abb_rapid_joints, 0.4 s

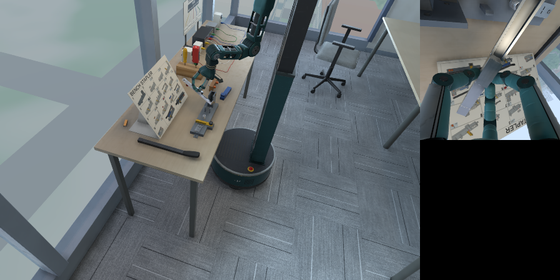R joints -47 0 103 -14 -107 -16, 361 251 152, 43 38 -82, 32 79 53, 16, tips 0 -27 153, 9 5 149, -9 5 148. Torso joints 838. Base. Camera 62 1452 1024, 11 -68 -72, -97 -23 7
MoveAbsJ [-46.9,0.2,103.5,-14.4,-107.4,-16.4], vmax, fine, tool0;
g_MoveTo 15.7;
Set_thumb [0.0,-27.1,152.8];
Set_index [9.1,5.2,148.7];
Set_middle [-9.4,5.4,147.7];
Set_torso [837.6];
Set_base [0.0,0.0,0.0];

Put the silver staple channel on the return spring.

MoveAbsJ [-46.6,9.4,89.1,2.1,-104.1,2.4], vmax, fine, tool0;
g_MoveTo 1.1;
Set_thumb [0.0,5.9,134.8];
Set_index [4.0,-11.8,140.9];
Set_middle [-8.4,-9.5,143.6];
